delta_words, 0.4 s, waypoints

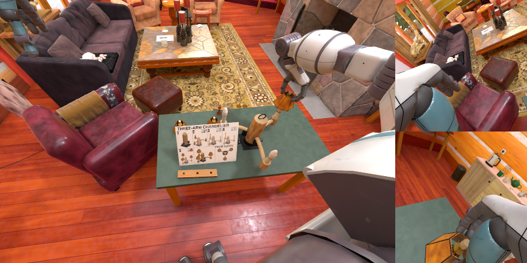R 498 567 665, -3 100 -2, 60 0 -80, 51, tips 21 22 153, 34 93 155, 9 93 155. L -411 176 426, 0 100 0, 41 0 -91, 119, tips 22 14 152, 30 -130 154, 6 -130 154. Base. Camera 1512, 0 81 59, 100 0 0

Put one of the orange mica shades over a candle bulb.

R right 1 down 24 near 1 tipnear 1 close 14t501513498i500494499m500494499 L away 1 B500500500
